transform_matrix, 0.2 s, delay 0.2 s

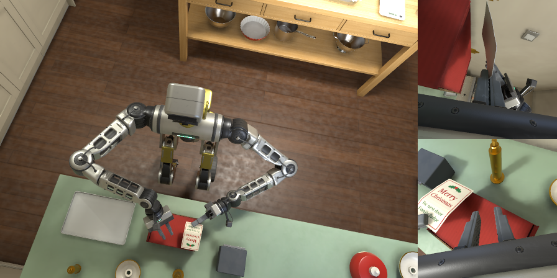R 511 -13 151, 54 42 -73, 62 -79 0, 24. L 452 95 139, 64 -77 -3, 4 0 100, 0. Base. Camera 561 74 1428, -37 2 -93, -13 99 8
right matrix: 0.572 0.617 0.541 0.511 0.452 -0.787 0.420 -0.013 0.684 0.004 -0.729 0.151; gripper: 0.024
left matrix: 0.768 0.042 0.639 0.452 0.640 0.003 -0.769 0.095 -0.034 0.999 -0.025 0.139; gripper: 0.000
base: 0.000 0.000 0.000

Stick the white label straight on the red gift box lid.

right matrix: 0.448 0.767 0.459 0.521 0.551 -0.641 0.534 -0.028 0.704 0.014 -0.710 0.156; gripper: 0.007
left matrix: 0.765 0.064 0.641 0.441 0.642 0.002 -0.766 0.033 -0.050 0.998 -0.039 0.137
